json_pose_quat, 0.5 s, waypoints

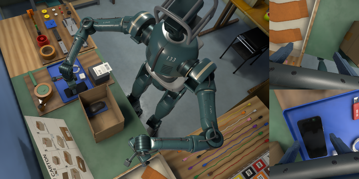R 482 -361 64, -1 -1 -100, -23 -97 1, 82. L 510 256 247, -1 0 -100, -17 -99 0, 110. Base. Camera 742 317 1268, -41 -28 -87, -71 70 11
{"right": {"position": [0.482, -0.361, 0.064], "rotation": [0.006, 0.993, -0.118, -0.002], "gripper": 0.082}, "left": {"position": [0.510, 0.256, 0.247], "rotation": [0.000, 0.996, -0.085, -0.007], "gripper": 0.110}, "base": [0.000, 0.000, 0.000]}

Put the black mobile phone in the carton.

{"right": {"position": [0.484, -0.356, 0.027], "rotation": [0.006, 0.993, -0.119, -0.001], "gripper": 0.060}}
